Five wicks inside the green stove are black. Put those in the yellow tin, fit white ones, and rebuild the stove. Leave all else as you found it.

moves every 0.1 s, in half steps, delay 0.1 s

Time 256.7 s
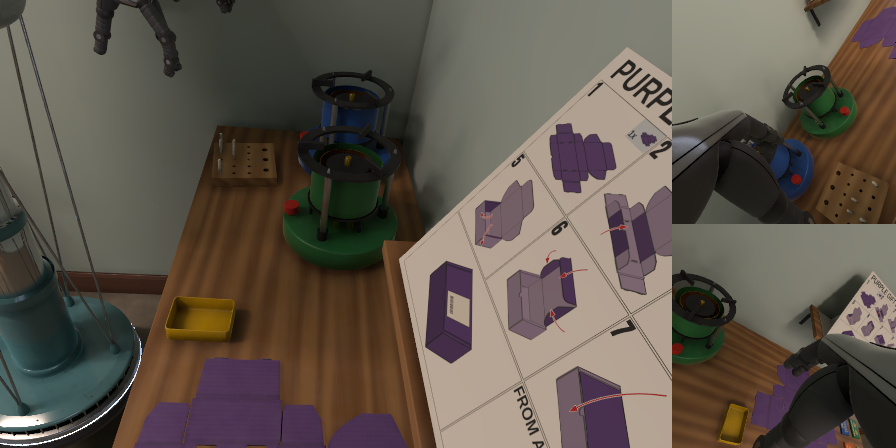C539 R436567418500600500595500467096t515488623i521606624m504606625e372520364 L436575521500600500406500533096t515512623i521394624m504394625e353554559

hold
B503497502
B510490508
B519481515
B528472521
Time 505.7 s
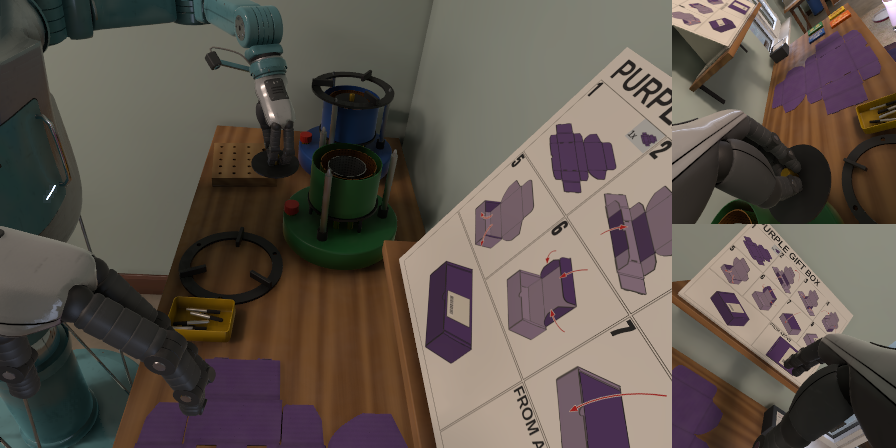C539 R471567292529596496595471488096t515488623i521606624m504606625e375566273 L484615441500600500447500585004t515462624i524444626m506441625e431574520

L564458534500462500500
L572470542500462500500
L581484546500464500500
L584498549502464499500e516490482
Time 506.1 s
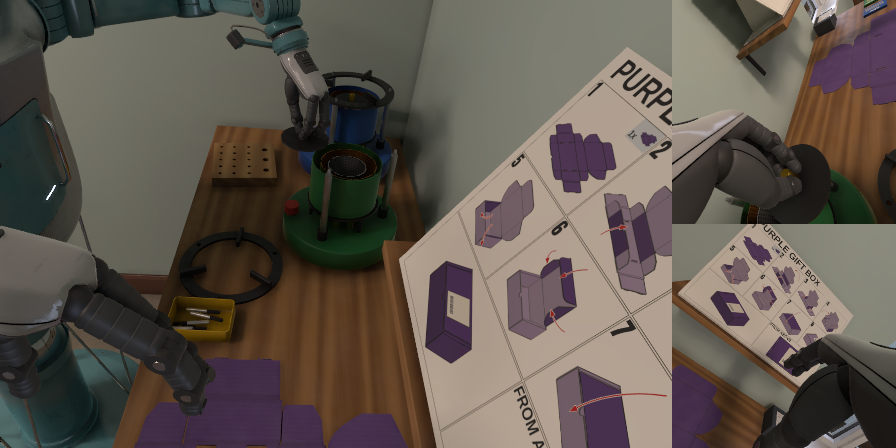C539 R471567292529596496595471488096t515488623i521606624m504606625e375566273 L497606448499600499425500566003t515462624i524446625m506441625e433571518

L584508547502468499500
L571514540501474497500
L550512527501484497500
L527508516502492499500
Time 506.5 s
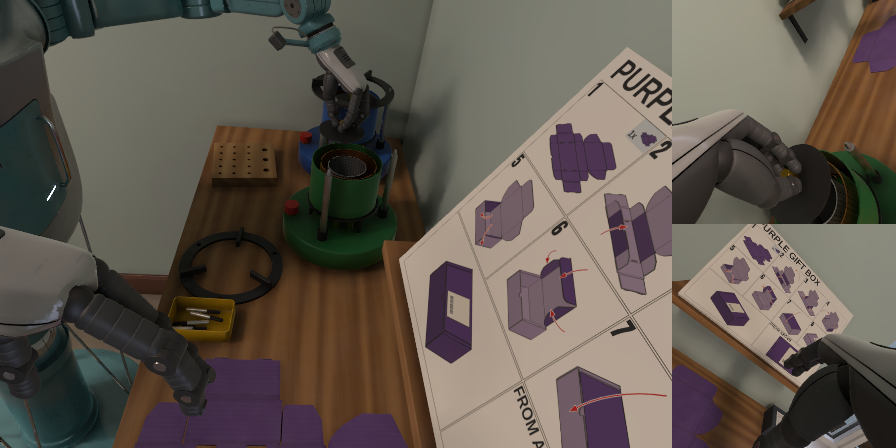C539 R471567292529596496595471488096t515488623i521606624m504606625e376566273 L514607458499600500412499547003t515462624i524446625m506441625e437570513

L511504506500496500500
hold
hold
hold
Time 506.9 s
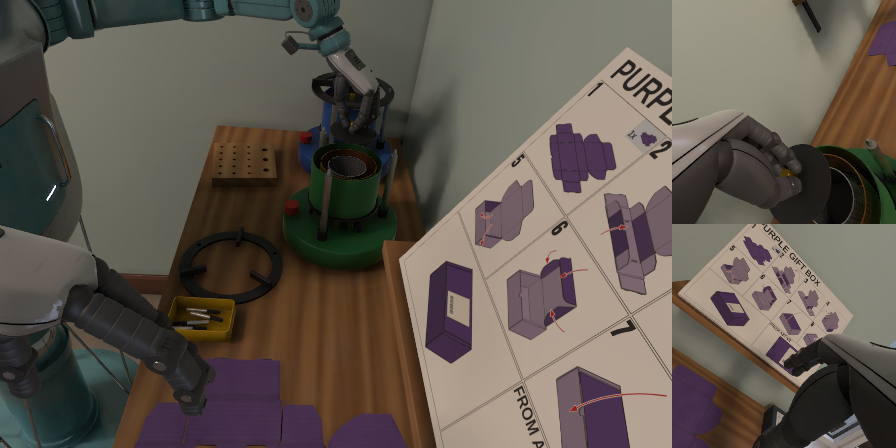C539 R471567292529596496595471488096t515488623i521606624m504606625e376566273 L518608460499600500410500544003t515462624i524446625m506441625e438570511

L498512501501500497500
L498526501
L498548501498500496500
L498562501497500497500
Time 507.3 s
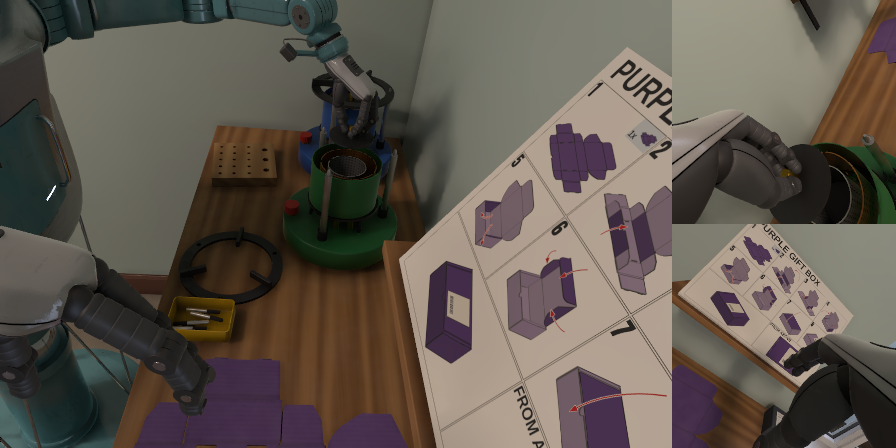C539 R471567292529596496595471488096t515488623i521606624m504606625e376566273 L518612460501600500410501544003t515462624i524446625m506441625e437571512

L498562501
L499550498499500498500
L499536498
L500524500
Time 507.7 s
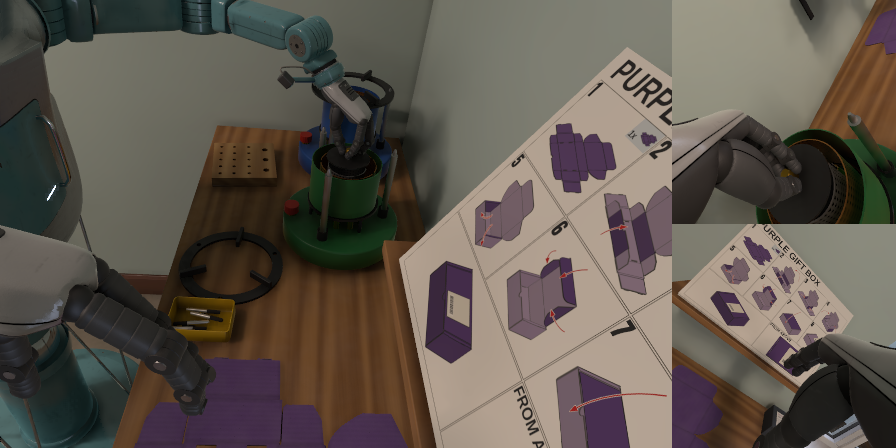C539 R471567292529596496595471488096t515488623i521606624m504606625e376566273 L518623460502600499410502544003t515462624i524446625m506441625e436577513

L500518500
L500514500e500498500
L500510500t502489496i498504498m500508496
hold
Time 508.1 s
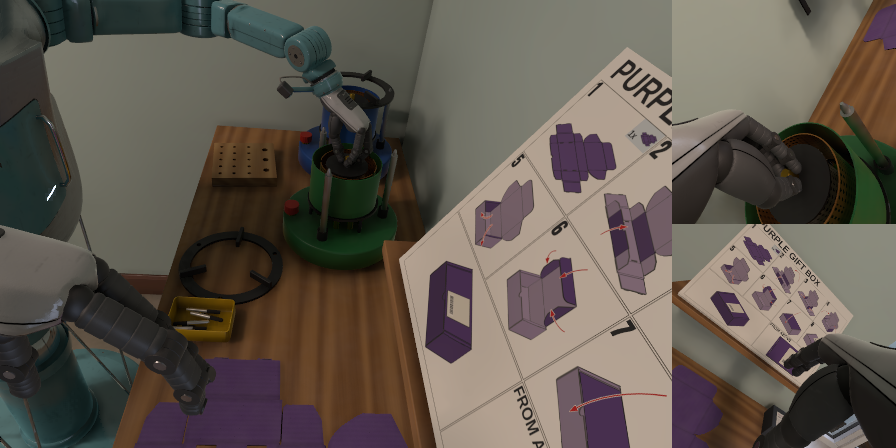C539 R471567292529596496595471488096t515488623i521606624m504606625e376566273 L518627460502600499410503544003t515462624i524446625m506441625e436578513

hold
hold
Lt500494498i499503499m500504498
Lt499500500i500501500m500500501
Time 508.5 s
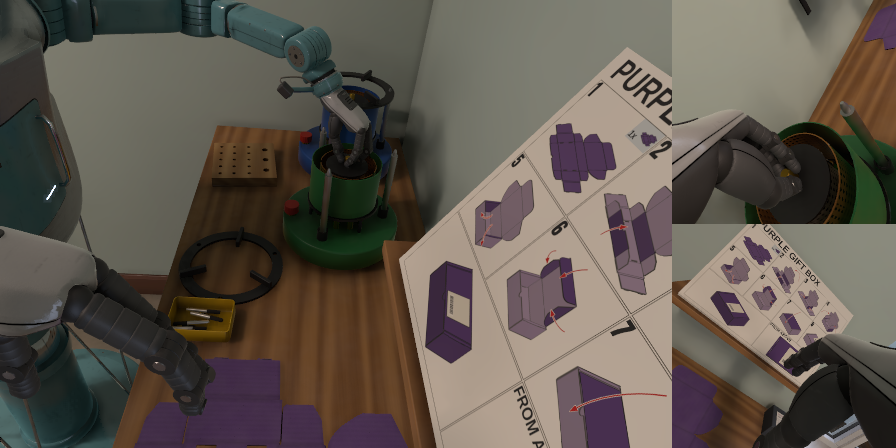C539 R471567292529596496595471488096t515488623i521606624m504606625e376566273 L518627460502600499410503544003t515462624i524445625m506441625e436578513

Lt500501500i500499500m500499500
Lt500502500i500498500m500499500
Lt501502500i500497500m500498499
Lt501503500i500497500m500497500
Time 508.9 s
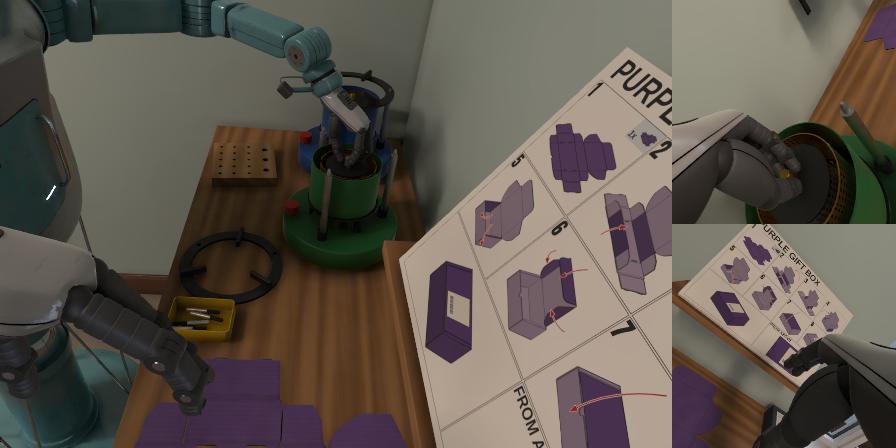C539 R471567292529596496595471488096t515488623i521606624m504606625e376566273 L518627460502600499410503544007t515463624i524444625m506439625e436578513

Lt500511500i500489500m500491500
Lt500515500i500488500m500491500
Lt500516500i500491500m501495500
Lt500512500
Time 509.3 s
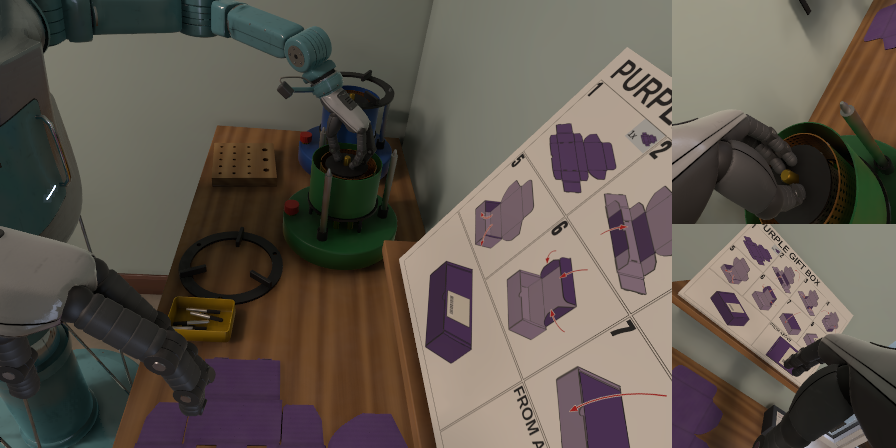C539 R471567292529596496595471488096t515488623i521606624m504606625e376566273 L518627460502600499410503544022t515470623i524435625m506432625e436578513

Lt500508501
hold
Lt500503501i500499500
Lt500493500i500502500m500503499
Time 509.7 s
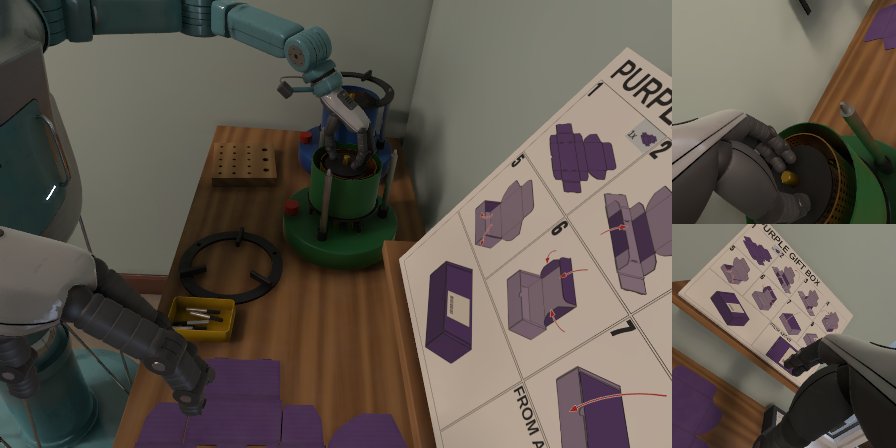C539 R471567292529596496595471488096t515488623i521606624m504606625e376566273 L518627460502600499410503544035t515481624i524431625m507430625e436578513

Lt501487498i499504499m500505498
Lt501486498i499505499m500506498
L500502500t501489498i499505499
Lt499505502i501497501m500496502
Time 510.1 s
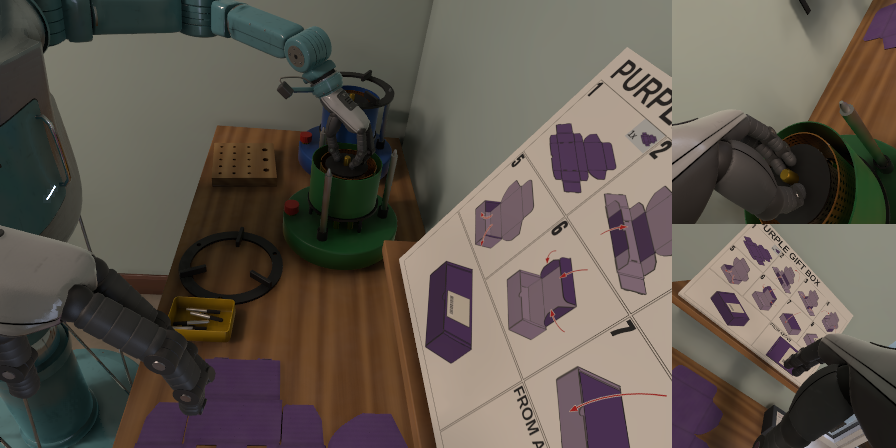C539 R471567292529596496595471488096t515488623i521606624m504606625e376566273 L518627460502600499410503544018t516469622i523435624m506436623e436578513

Lt499510502
Lt499510502i501495501
L500494500t499508501
L500480500
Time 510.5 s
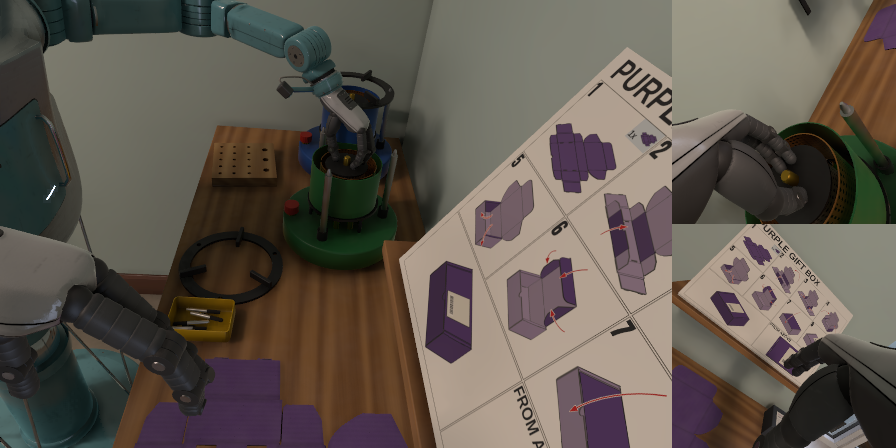C539 R471567292529596496595471488096t515488623i521606624m504606625e376566273 L518627460502600499410503544028t515475624i524431625m507431625e436578514

L494458496500506500500t500502501
L483442492500514500500t500498500
L466444483500522500500
L445458472501530502500
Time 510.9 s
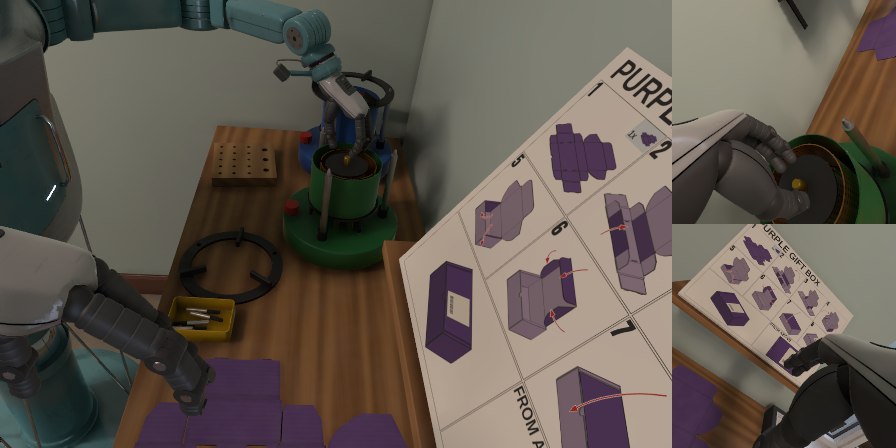C539 R471567292529596496595471488096t515488623i521606624m504606625e376566273 L515618459502600499413503549031t515477625i524431625m507431625e436576514

L433472465501534502500
L432480463501536502500
L438496467501538502500
L447520472499538503500
